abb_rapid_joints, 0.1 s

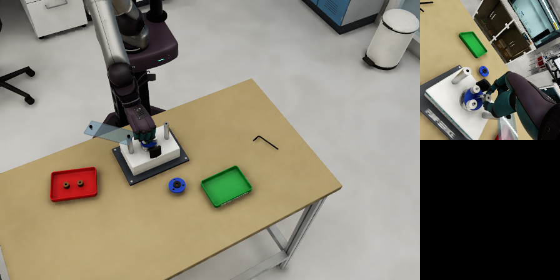R joints 57 26 43 113 1 14 -43, 523 -113 128, 4 -14 -99, 95 31 -1, 5, tips 14 33 124, 18 61 126, 7 45 62, -10 43 56, -22 42 51. Torso joints 671. Base. Camera 1347 -325 1255, -52 29 -80, 43 90 5
MoveAbsJ [56.6,25.7,42.8,113.1,0.7,13.7,-43.3], vmax, fine, tool0;
g_MoveTo 4.5;
Set_thumb [14.5,33.3,123.8];
Set_index [17.9,60.6,125.6];
Set_middle [6.7,44.9,62.3];
Set_ring [-10.0,43.1,56.1];
Set_little [-22.0,41.8,51.0];
Set_torso [671.2];
Set_base [0.0,0.0,0.0];

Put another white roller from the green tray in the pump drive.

MoveAbsJ [55.9,26.6,42.0,113.4,0.2,12.5,-43.3], vmax, fine, tool0;
g_MoveTo 0.0;
Set_thumb [19.5,52.3,116.9];
Set_index [19.4,40.6,117.5];
Set_middle [6.7,45.0,62.3];
Set_ring [-10.2,42.5,55.9];
Set_little [-21.6,41.8,50.9];
Set_base [0.0,0.1,0.0];
